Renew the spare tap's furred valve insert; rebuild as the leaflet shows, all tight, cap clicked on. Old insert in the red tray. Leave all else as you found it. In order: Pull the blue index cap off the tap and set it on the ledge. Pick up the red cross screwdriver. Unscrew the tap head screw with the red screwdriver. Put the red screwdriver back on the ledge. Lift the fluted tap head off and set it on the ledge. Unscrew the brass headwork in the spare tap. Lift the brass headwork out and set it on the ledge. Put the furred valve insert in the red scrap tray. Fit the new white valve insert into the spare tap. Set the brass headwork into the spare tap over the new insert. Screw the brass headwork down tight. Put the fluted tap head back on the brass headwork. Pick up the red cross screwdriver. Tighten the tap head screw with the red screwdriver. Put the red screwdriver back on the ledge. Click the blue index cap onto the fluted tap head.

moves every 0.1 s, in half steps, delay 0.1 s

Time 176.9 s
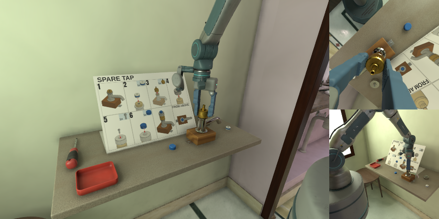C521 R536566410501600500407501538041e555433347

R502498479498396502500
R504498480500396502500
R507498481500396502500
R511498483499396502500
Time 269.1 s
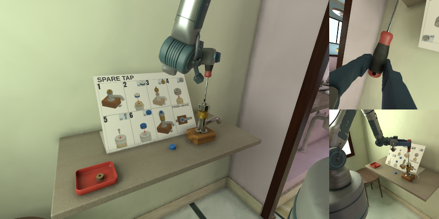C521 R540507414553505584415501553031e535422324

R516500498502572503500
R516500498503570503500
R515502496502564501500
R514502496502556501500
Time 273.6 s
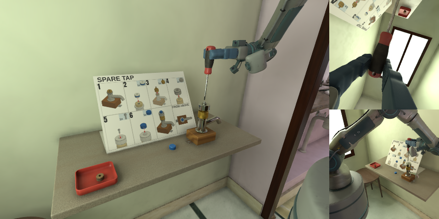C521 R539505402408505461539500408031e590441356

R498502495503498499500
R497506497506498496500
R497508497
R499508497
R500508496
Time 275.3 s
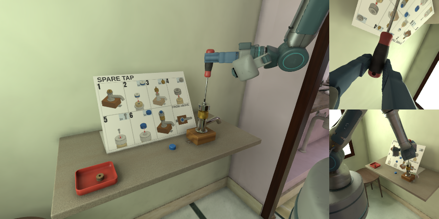C521 R535508406411506544456502410031e588419336

R500500512496570498500
R502500512497570500500
R503500511499570501500
R505500511499568502500
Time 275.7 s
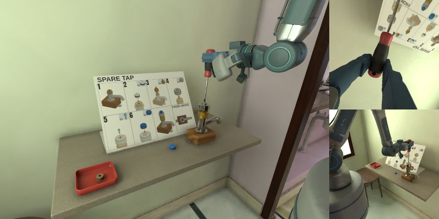C521 R535508409444508582417502444031e574413329

R506500510499568502500
R509498510499570502500
R510498509499572502500
R511498505500572502500
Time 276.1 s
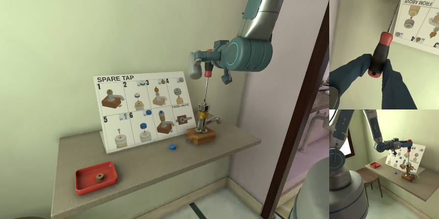C521 R537508412490508599401502490031e555413323

R510498504502572502500
R510498503502572502500
R511500503501572502500
R514500503501572502500
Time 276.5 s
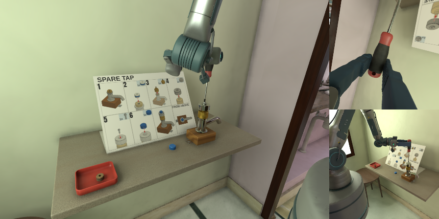C521 R539508413542508591409503542031e538419322

R514500501501572502500
R514500499501570502500
R514500497504570501500
R517500495504566501500
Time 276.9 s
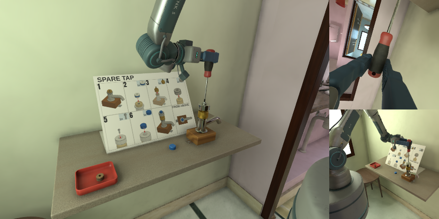C521 R541508414581508557442503582031e529431330

R515502495502558501500
R511502496502542501500
R508502496503526499500
R505496497502512499500
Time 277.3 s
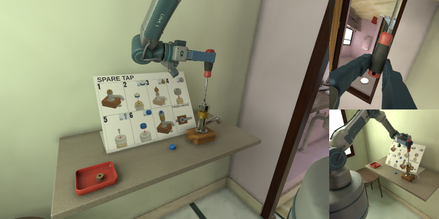C521 R543508413598509519480503598031e526444341

R504490499
R504484499
R504476499
R502480498502494500500
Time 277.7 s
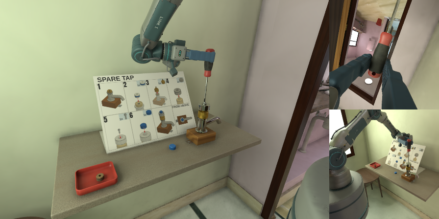C521 R544507413599508514486502599031e526446342

R500490500502484500500
R496496501500466500500
R491496502500448500500
R489494501500432500500
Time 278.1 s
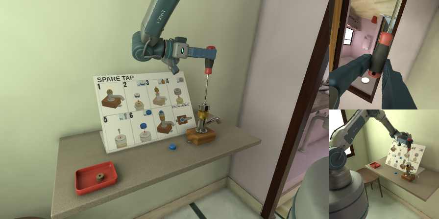C521 R543505413596508526474502597031e527440338

R488494502500422500500
R487496499499416502500
R487498497499416502500
R489498494500416500500
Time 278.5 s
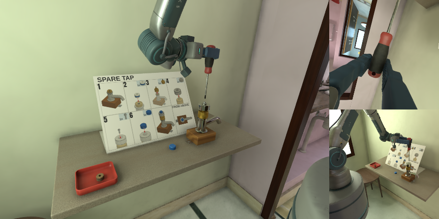C521 R540504414569507572428501569031e533424325

R491498494500416500500
R492500493500420500500
R493498490500424500500
R495498491500428500500
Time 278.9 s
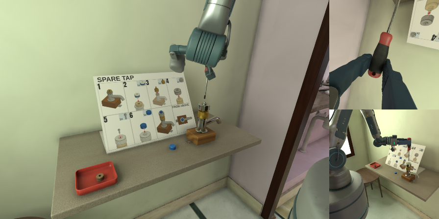C521 R538505412516508598401501516031e547413319

R496496490500430500500
R497496490502430500500
R498496489502430499500
R500496489503430499500
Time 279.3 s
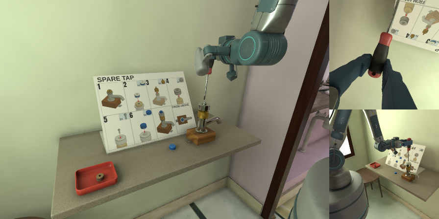C521 R535505409466509594406501466031e565410322

R501494489502428501500
R504494488502426501500
R506496487503422500500
R508496488503418500500
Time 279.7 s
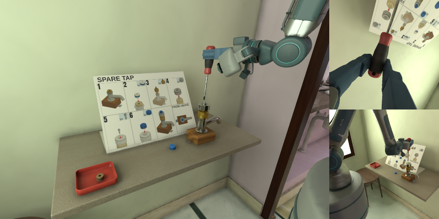C521 R535505406425509565435501424031e582413328

R510496489503414501500
R510496489503412501500
R510496489502416501500
R509498491502424502500
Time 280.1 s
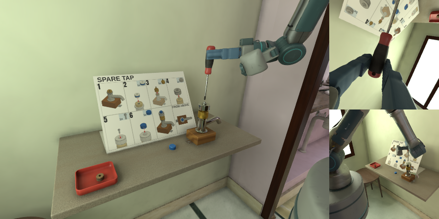C521 R537505404401509510490501401031e591424341

R508496492502438502500
R507496493502456502500
R504496495501474502500
hold
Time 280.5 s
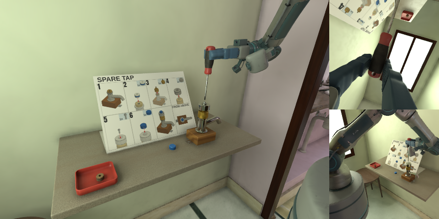C521 R539506403407509466535501406031e590438354

hold
hold
R499496497
hold
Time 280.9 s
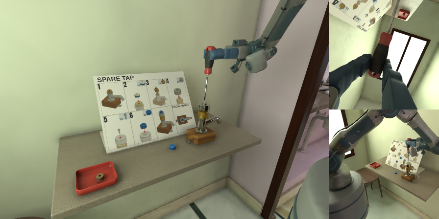C521 R539505403408508461539501408031e590440355

hold
R497502497503500499500
R497508497503498497500
R497510497503498497500
R499508497
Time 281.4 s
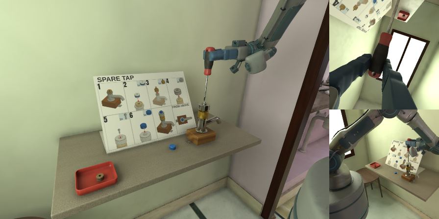C521 R539507403408510461539502408031e589440355

R499506497
R499506497500502500500
R497504496500508500500
R496504498501518498500
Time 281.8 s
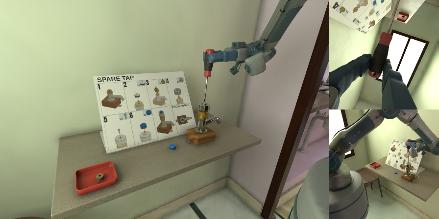C521 R539508403408510462539502408031e589441356

R494504499501532498500
R492502503501546498500
R492500506500560500500
R492500508500568498500
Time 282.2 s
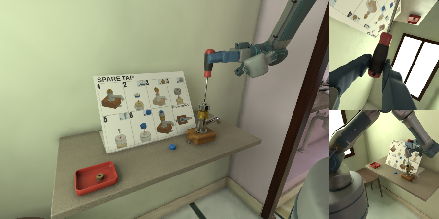C521 R537508403401510487513503401031e591434350

R493500509500572498500
R494500510498572498500
R498500510498572498500
R499500511498570499500
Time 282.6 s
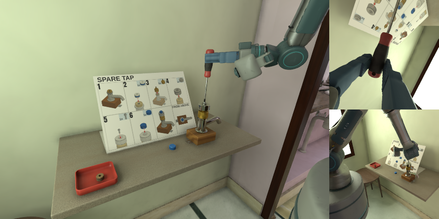C521 R535508405408509539461503408031e589421338

R499500512497570499500
R500500512497570499500
R502500512499570498500
R503500511499568499500
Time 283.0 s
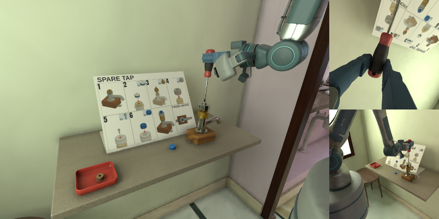C521 R535508408439510579421503439031e578413329

R505500511497568500500
R507500508499568502500
R508498507499570502500
R509498506499572502500
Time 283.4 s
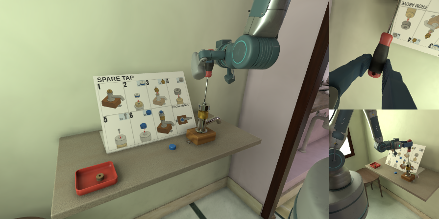C521 R536508411484510598401503484032e560411323

R509498505500572502500
R510498506502572502500
R513500504502572502500
R513500503501572502500
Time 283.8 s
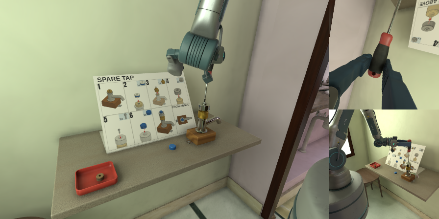C521 R539508413535510593406503535032e542416320

R513500501501572502500
R514500501501572502500
R514500499501572502500
R516500499503570500500
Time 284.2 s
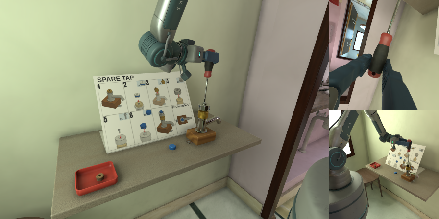C521 R541508414578511562437503578031e531426327

R515502497503564500500
R514502496502558501500
R511502496502542501500
R508502496502526501500
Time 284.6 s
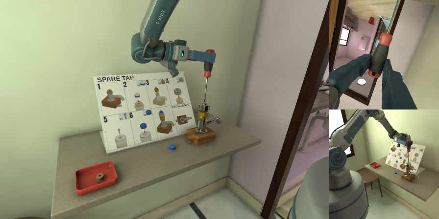C521 R543508413597511522478503597031e526441339

R505498495502512499500
R504490499
R504484499
R504476499
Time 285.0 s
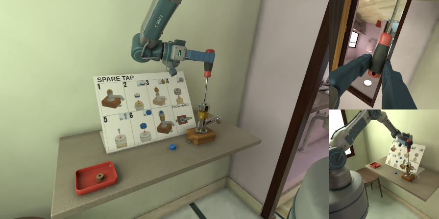C521 R543507413598511514486503599031e526446342

R502482498502494500500
R500490500500484500500
R496496501500466500500
R493496502500448500500
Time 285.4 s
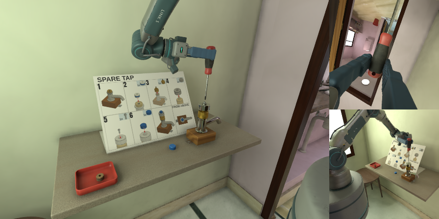C521 R543505413597511522478503597031e527442340

R489494501502432501500
R489494500502422501500
R487496499500416500500
R487498497499416502500
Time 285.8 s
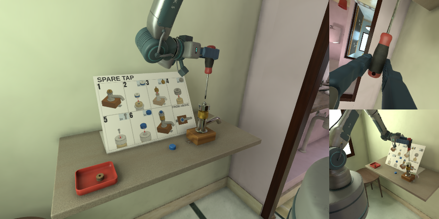C521 R541505414574509566433502574031e530427328

R489498494499418501500
R491498494497418499500
R492498493499420498500
R493498491500426500500
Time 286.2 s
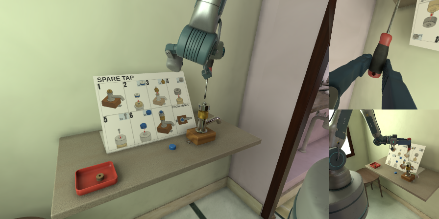C521 R538505412524511597403503523031e544414318

R495498491500430500500
R496498490500432500500
R499496490502432500500
R500496490502432500500
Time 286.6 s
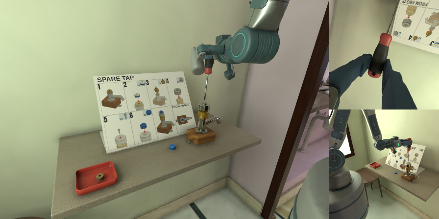C521 R536506410474512596404502474031e560409319

R502496490502430501500
R501494489502430501500
R502494489503426499500
R505494488503422500500
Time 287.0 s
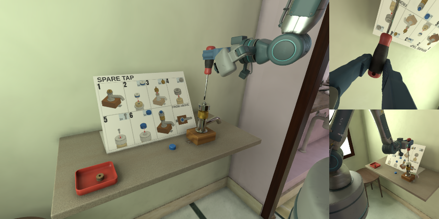C521 R535506407431511572428501431031e577410325

R508496488503418500500
R510496489503416501500
R508496490503414501500
R509498489502414501500
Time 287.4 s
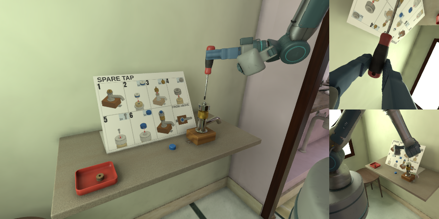C521 R536506404403512522478502402031e589419336

R511498491502422502500
R510498492502434502500
R507496493502452502500
R504496495501470502500
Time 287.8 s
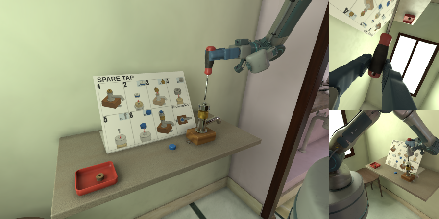C521 R539506403405512470531502405031e591434351

hold
R499496497499496502500
R499496497
hold
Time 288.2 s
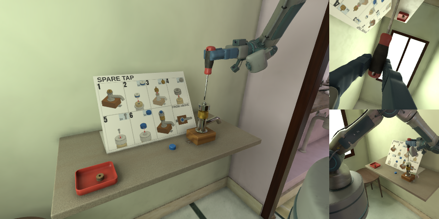C521 R539506403409511461539502408031e589439355

hold
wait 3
R497502497503500497500
R497506497504500495500
R498506495
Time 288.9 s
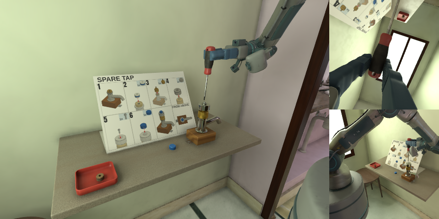C521 R539506403409511461539502408031e589440355

R500506496
R499508497
R499508497500502500500
R499504497500508500500
